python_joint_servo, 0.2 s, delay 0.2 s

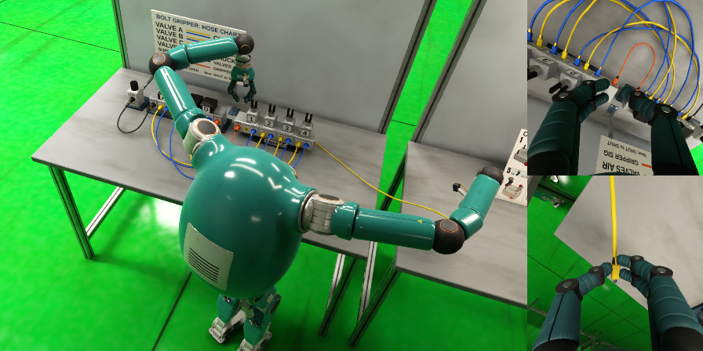R joints 67 95 -55 76 100 -91 22, 431 -570 171, 0 1 -100, 93 -38 -1, 5, tips 0 -12 145, 12 10 146, -12 12 146. L joints 91 94 -57 114 112 -101 0, 378 337 270, 0 -1 -100, -71 71 -1, 16, tips 0 17 146, 12 -16 146, -12 -16 147. Torso joints 476. Base. Camera -731 -483 1293, 59 36 -73, 59 -80 8
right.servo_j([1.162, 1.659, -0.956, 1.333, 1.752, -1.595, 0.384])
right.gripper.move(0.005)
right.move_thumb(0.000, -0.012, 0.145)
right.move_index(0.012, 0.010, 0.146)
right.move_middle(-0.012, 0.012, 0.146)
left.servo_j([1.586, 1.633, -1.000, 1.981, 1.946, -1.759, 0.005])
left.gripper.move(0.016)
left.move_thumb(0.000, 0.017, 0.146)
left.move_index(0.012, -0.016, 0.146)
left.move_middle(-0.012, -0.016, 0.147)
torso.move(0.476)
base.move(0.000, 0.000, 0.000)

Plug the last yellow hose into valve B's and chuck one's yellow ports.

right.servo_j([1.164, 1.657, -0.956, 1.333, 1.750, -1.598, 0.386])
right.gripper.move(0.000)
right.move_thumb(0.000, 0.007, 0.135)
right.move_index(0.012, -0.005, 0.139)
right.move_middle(-0.012, -0.004, 0.139)
left.servo_j([1.585, 1.635, -1.000, 1.982, 1.945, -1.756, 0.003])
left.move_index(0.012, -0.016, 0.147)
base.move(-0.011, -0.019, -0.202)
